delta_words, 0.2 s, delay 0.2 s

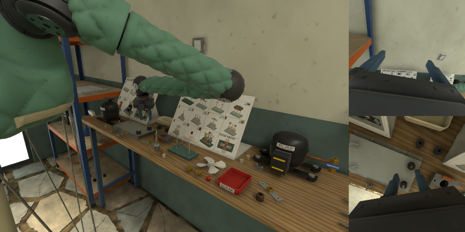R -168 364 1076, 3 98 21, 99 0 -16, 42. L -548 -210 1252, 80 7 59, 59 -2 -81, 110. Base. Camera 459, 0 31 95, 100 0 0

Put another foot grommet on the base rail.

R right 41 down 2 away 33 tipaway 12 cw 4 tipright 3 open 3 L right 0 B500500500
